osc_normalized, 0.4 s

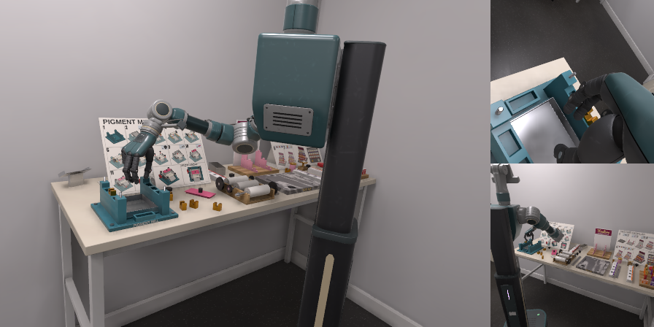R 496 -20 922, 2 -1 -100, 4 100 -1, 38, tips 15 20 124, 24 73 125, 6 74 125, -10 40 66, -22 39 59. Base. Camera -88 722 1213, 30 -92 -24, -94 -33 9

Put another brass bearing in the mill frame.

[-0.181, -0.193, 0.005, 0.006, 0.015, 0.437, 0.20, 0.000, 0.000, 0.000, 0.000, 0.000, 0.000, 0.000, 0.000, 0.000, 0.000, 0.000, 0.000, 0.000, 0.000, 0.000, 0.000, 0.000, 0.000]
